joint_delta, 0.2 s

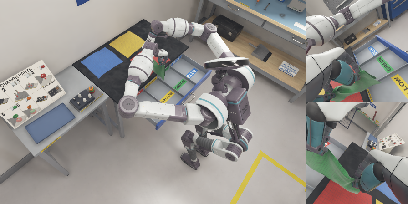R joints 128 34 -80 89 113 -70 -37, 772 3 958, 1 1 -100, 0 100 1, 0, tips 21 44 154, 30 62 155, 7 63 154. L joints 135 45 -83 114 114 -64 -22, 619 14 995, 0 0 -100, -1 100 0, 0, tips 24 -60 151, 30 -79 153, 6 -63 153. Torso joints 276. Base. Camera -5 928 2158, 31 -44 -84, -75 -66 7

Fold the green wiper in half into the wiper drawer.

R502531496535508502504500t503532487i499480491m500491495 L504485498522486515538501t501479490i499512496m501507496 T501 B500500500
